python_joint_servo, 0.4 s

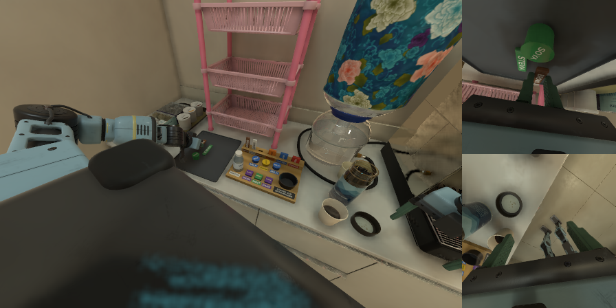R joints 89 43 -77 102 86 -98 92, 450 -216 162, 0 0 -100, -56 -83 0, 100. L joints 84 87 -107 104 33 -33 -110, 449 559 44, 68 19 -71, -26 97 1, 19. Torso joints 519. Base. Head 39 43. Camera 73 52 549, 57 45 -68, 62 -78 0
right.servo_j([1.548, 0.754, -1.351, 1.783, 1.496, -1.710, 1.607])
right.gripper.move(0.100)
left.servo_j([1.469, 1.517, -1.863, 1.824, 0.568, -0.572, -1.918])
left.gripper.move(0.019)
torso.move(0.519)
base.move(0.000, 0.000, 0.000)
head.move(0.672, 0.753)

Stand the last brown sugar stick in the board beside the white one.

right.servo_j([1.547, 0.754, -1.352, 1.782, 1.496, -1.710, 1.606])
left.servo_j([1.546, 1.455, -1.811, 1.912, 0.606, -0.822, -1.531])
left.gripper.move(0.017)
